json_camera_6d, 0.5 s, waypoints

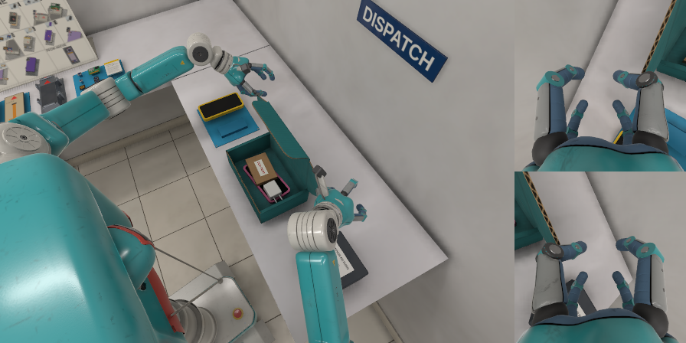R 207 64 669, 52 -18 83, 77 52 -37, 57, tips 0 -34 122, 38 0 123, 0 37 123, -38 0 123. L 18 -263 866, 80 30 51, 1 86 -51, 57, tips 0 33 123, 37 0 123, 0 -38 123, -38 0 123. Base. Camera 792, -6 -51 -86
{"right": {"position": [0.207, 0.064, 0.669], "rotation": [0.365, -0.836, -0.409, 0.773, 0.517, -0.368], "gripper": 0.057, "thumb": [0.000, -0.034, 0.122], "index": [0.038, 0.000, 0.123], "middle": [0.000, 0.037, 0.123], "ring": [-0.038, 0.000, 0.123]}, "left": {"position": [0.018, -0.263, 0.866], "rotation": [0.594, -0.417, -0.688, 0.010, 0.859, -0.512], "gripper": 0.057, "thumb": [0.000, 0.033, 0.123], "index": [0.037, 0.000, 0.123], "middle": [0.000, -0.038, 0.123], "ring": [-0.038, 0.000, 0.123]}, "base": [0.000, 0.000, 0.000]}

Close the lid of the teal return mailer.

{"right": {"position": [0.165, 0.063, 0.675], "rotation": [0.366, -0.833, -0.414, 0.768, 0.522, -0.371], "gripper": 0.065, "thumb": [0.000, -0.040, 0.124], "index": [0.038, 0.000, 0.123], "middle": [0.000, 0.037, 0.123], "ring": [-0.039, 0.000, 0.123]}, "left": {"position": [-0.004, -0.232, 0.852], "rotation": [0.594, -0.422, -0.685, 0.000, 0.851, -0.525], "gripper": 0.066, "thumb": [0.000, 0.041, 0.123], "index": [0.038, 0.000, 0.123], "middle": [0.000, -0.038, 0.123], "ring": [-0.038, 0.000, 0.123]}, "base": [0.000, 0.000, 0.001]}
